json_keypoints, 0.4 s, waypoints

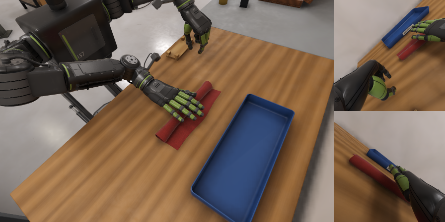R 586 -22 877, 48 1 -88, 88 0 48, 29, tips 56 104 75, 27 143 97, 5 153 102, -18 145 97, -39 119 90. L 505 196 964, 0 0 -100, -100 9 0, 14, tips 15 -26 124, 15 -68 125, 6 -43 74, -10 -40 66, -22 -40 59. Base. Camera 802 -306 1376, -41 42 -81, 79 61 -8
{"right": {"points": [527.9, -23.2, 982.0, 564.1, -22.2, 864.9, 607.4, -22.2, 888.8], "thumb": [55.8, 103.8, 74.5], "index": [27.2, 143.1, 97.0], "middle": [4.6, 153.4, 101.6], "ring": [-17.6, 144.9, 97.2], "little": [-38.9, 118.9, 90.2]}, "left": {"points": [505.5, 196.1, 1084.1, 487.8, 197.8, 964.2, 522.1, 194.7, 964.1], "thumb": [14.9, -25.9, 124.3], "index": [15.1, -67.7, 125.4], "middle": [6.2, -43.0, 74.0], "ring": [-9.8, -40.4, 65.6], "little": [-21.7, -39.6, 59.1]}, "base": [0.0, 0.0, 0.000]}

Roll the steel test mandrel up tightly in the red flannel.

{"right": {"points": [482.1, -23.8, 979.6, 517.7, -23.1, 862.3, 561.4, -23.1, 886.2], "thumb": [55.5, 104.1, 74.4], "index": [27.6, 143.2, 97.0], "middle": [4.6, 153.4, 101.5], "ring": [-17.5, 144.9, 97.3], "little": [-40.0, 122.5, 85.4]}, "left": {"points": [505.8, 196.3, 1083.8, 487.9, 198.0, 963.8, 522.5, 194.9, 963.7], "thumb": [15.1, -25.3, 124.3], "index": [14.9, -68.0, 124.7], "middle": [6.1, -43.4, 73.6], "ring": [-9.8, -40.5, 65.1], "little": [-21.6, -39.6, 59.1]}, "base": [0.1, 0.0, 0.000]}
